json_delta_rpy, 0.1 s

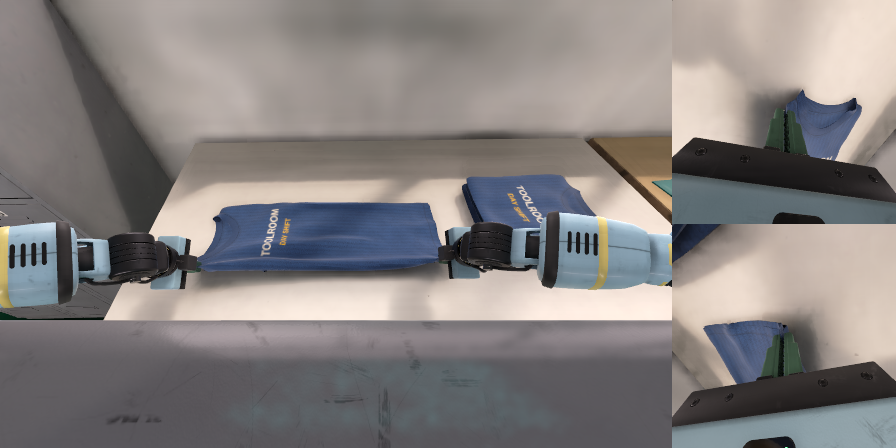R 436 -281 845, 41 0 -91, -91 1 -41, 4. L 411 357 847, 40 0 -92, 92 1 40, 4. Base. Head 0 52. Camera 91 0 1432, 62 0 -79, 0 -100 0

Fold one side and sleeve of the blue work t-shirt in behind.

{"right": {"position": {"x": -6.2, "y": -0.7, "z": -4.2}, "rotation": {"roll": 0.0, "pitch": -0.2, "yaw": 0.1}, "grip": 0.02}, "left": {"position": {"x": -4.9, "y": -0.4, "z": -4.7}, "rotation": {"roll": 0.0, "pitch": -0.7, "yaw": 0.0}, "grip": 0.00}}
